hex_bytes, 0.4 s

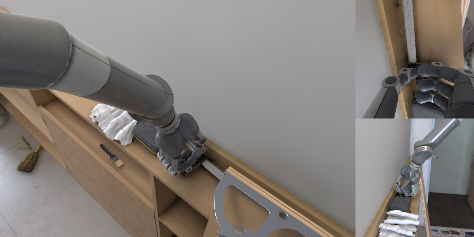R 45 647 491, 39 91 17, -75 42 -51, 0, tips 0 -1 174, 30 14 132, 0 15 132, -30 14 132. Camera 683, 0 71 70, 100 0 0

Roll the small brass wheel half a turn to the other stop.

7DC7F57E47EDA38709FFF8007FD80D800800800800800800800800800
